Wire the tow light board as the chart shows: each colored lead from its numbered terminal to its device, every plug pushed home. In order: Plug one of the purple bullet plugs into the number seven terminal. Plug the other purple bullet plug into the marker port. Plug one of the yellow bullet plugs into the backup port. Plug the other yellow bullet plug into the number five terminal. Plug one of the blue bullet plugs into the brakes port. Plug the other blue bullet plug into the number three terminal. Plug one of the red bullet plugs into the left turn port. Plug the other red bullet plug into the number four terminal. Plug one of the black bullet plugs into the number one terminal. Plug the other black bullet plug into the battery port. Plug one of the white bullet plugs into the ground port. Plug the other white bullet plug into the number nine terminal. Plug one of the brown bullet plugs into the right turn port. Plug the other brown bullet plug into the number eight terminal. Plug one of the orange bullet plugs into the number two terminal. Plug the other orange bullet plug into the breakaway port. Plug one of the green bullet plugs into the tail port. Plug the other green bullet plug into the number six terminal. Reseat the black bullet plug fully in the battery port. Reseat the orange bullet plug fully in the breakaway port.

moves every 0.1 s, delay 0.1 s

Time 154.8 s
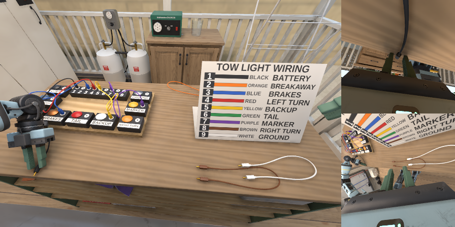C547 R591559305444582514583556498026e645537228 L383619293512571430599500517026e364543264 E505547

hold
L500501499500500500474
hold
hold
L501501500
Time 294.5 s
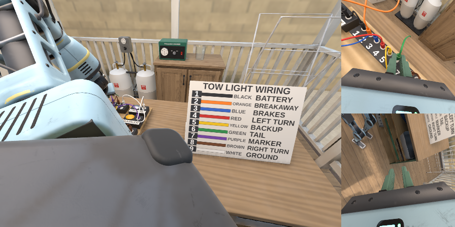C539 R613564189483582555521449583021e579556108 L408599410472571565592500540011e422496332 E563539

hold
hold
hold
hold
hold
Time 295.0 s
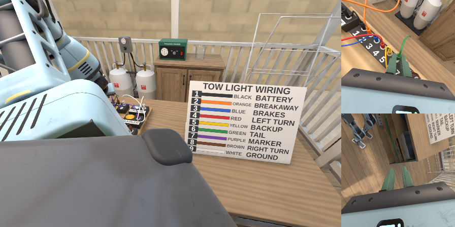C539 R613564189483582555521449583021e579556108 L408599410472571565592500540011e422496332 E563539

hold
hold
hold
hold
hold
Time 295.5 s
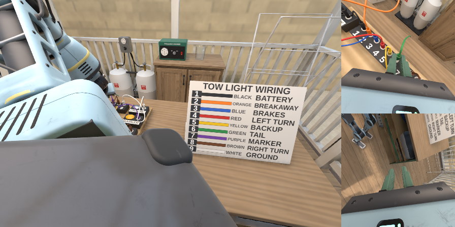C539 R613564189483582555521449583021e579556108 L408599410472571565592500540011e422496332 E563539

hold
hold
hold
hold
hold
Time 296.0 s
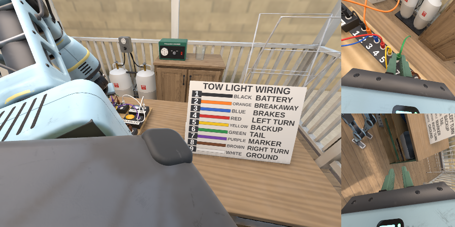C539 R613564189483582555521449583021e579556108 L408599410472571565592500540011e422496332 E563539

hold
hold
hold
hold
hold
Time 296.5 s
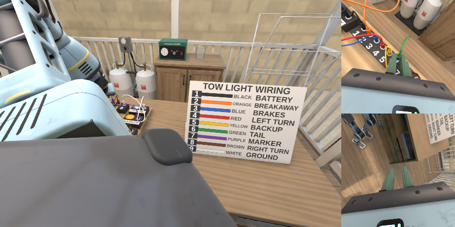C539 R613564189483582555521449583021e579556108 L408599410472571565592500540011e422496332 E563539

hold
hold
hold
hold
hold
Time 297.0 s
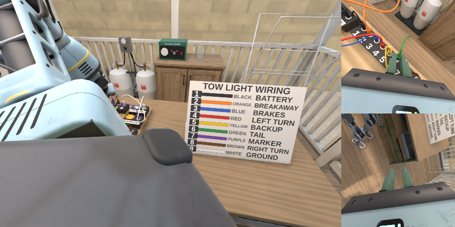C539 R613564189483582555521449583021e579556108 L408599410472571565592500540011e422496332 E563539

hold
hold
hold
hold
L500504501
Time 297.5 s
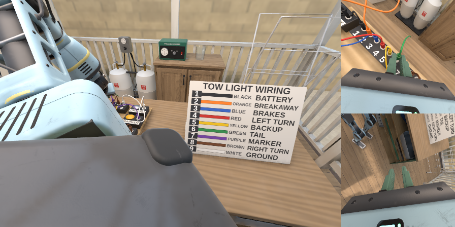C539 R613564189483582555521449583021e579556108 L408599410472571565592500540011e422496332 E563539

L499508502
L499508502500500501500
L500506501
L500505500
L500504500
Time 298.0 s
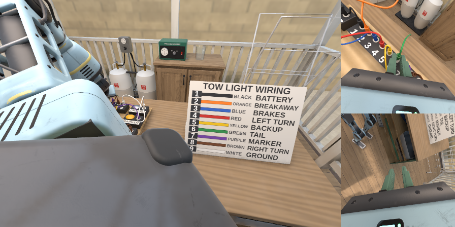C539 R613564189483582555521449583021e579556107 L408603410472571565592500540011e421498334 E563539

L500504500
L500505500
L500505500
L500504500
hold
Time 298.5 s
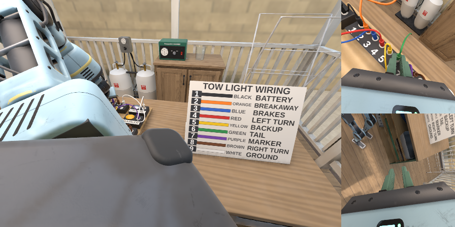C539 R613564189483582555521449583021e579556108 L408605410472570565592500540011e420500335 E563539

hold
hold
L500506500
L500509500
L500510500
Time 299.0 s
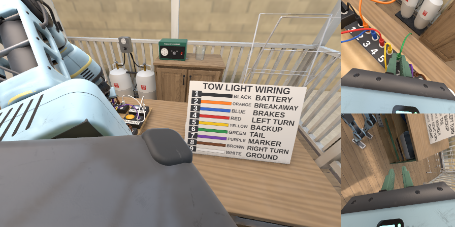C539 R613564189483582555521449583021e578556108 L408605410471570566592500540011e419501335 E563539

L500512500
L500515500
L500516500
L500514500
hold
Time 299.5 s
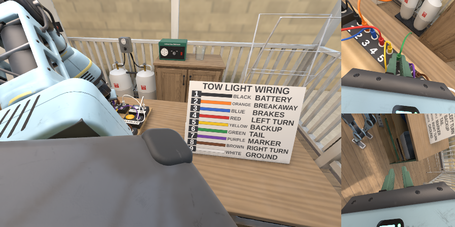C539 R613564189483582555521449583021e578556108 L408607411471568567592500540011e418503336 E563539

hold
hold
hold
hold
hold
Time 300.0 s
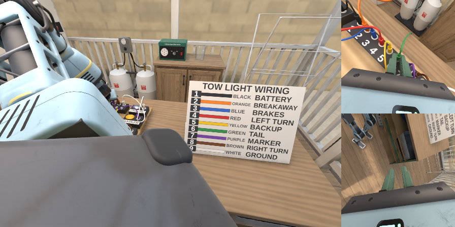C539 R613564189483582555521449583021e578556108 L408607411471568567592500540011e418503336 E563539

hold
L500513500
hold
L500511500
L500505500
L500500500
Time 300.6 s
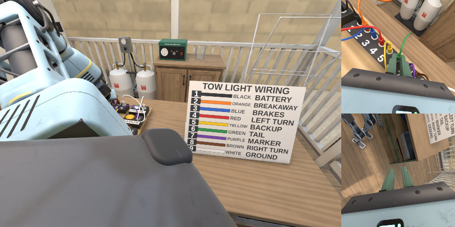C539 R613564189483582555521449583021e578556108 L408607411471568567592500540011e418503336 E563539

hold
hold
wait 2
L500499500
L500498500
L500497499
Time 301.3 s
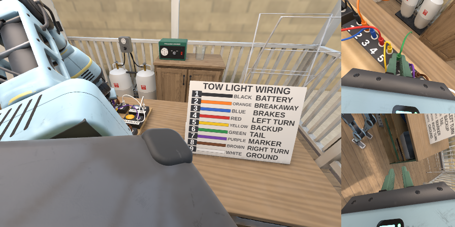C539 R613564189483582555521449583021e579555107 L408607410472570565592500539011e419502335 E563539

L500496499
L500495500
L500494500
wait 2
L500492499501500500500
L500491499
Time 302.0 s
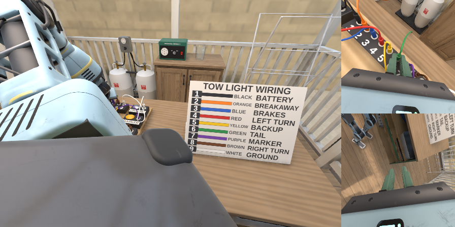C539 R613563189483582555521449583021e579555107 L408607410472571564592500540011e420501335 E563539

L500490499
L500491499
L500493499
L501500498
hold
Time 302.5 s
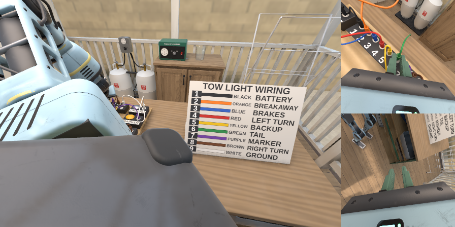C539 R613564189483582555521449583021e578556108 L408603411472570565592500540010e420499334 E563539

hold
L500501499
hold
hold
hold
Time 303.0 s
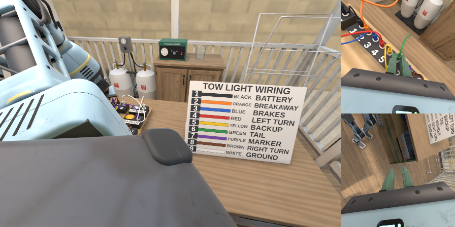C539 R613564189483582555521449583021e579556108 L408603410472571565592500540010e420499334 E563539

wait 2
L501501500
hold
L500500500
hold
L500496500
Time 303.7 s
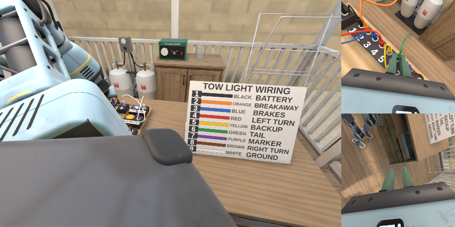C539 R613564189483582555521449583021e579556107 L408604410472571565592500540010e420499334 E563539

L500491500
L501484500
L502478500
L504472501
L507467501
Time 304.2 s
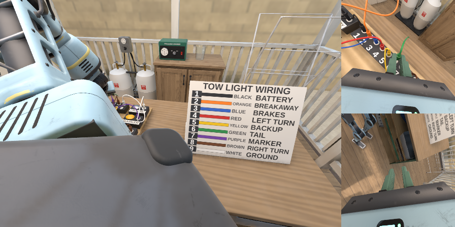C539 R613564189483582555521449583021e579556108 L409596410472571565592500540010e423494331 E563539

L512463501
L518461502
L522465502e531477488
L522475502501501500500e501489485
L519483501501502500500e476498483
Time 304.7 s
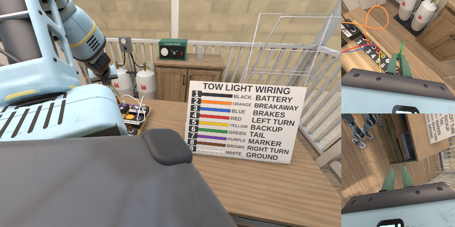C539 R613564189483582555521449583021e578555108 L417577411472571565592501539010e437481326 E563539

L517486501500503500500e471503485
L524486501499505500500e478503488
L537486501499507500500e482504491
L546487501500509500500e480509496
L548492501500509500500e477516503
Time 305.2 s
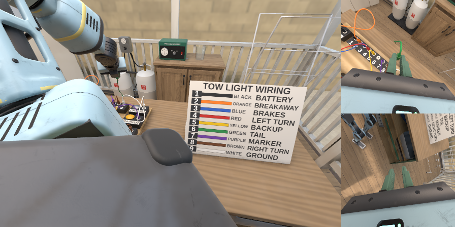C539 R613564189483582555521449583021e578555108 L432569412478571567595501531010e426481318 E563539

L549495502500508500500e476523510
L548496501500507500500e479527516
L549494500501508500500e483528518
L548489499501509500500e494518516
L546484498500509500500
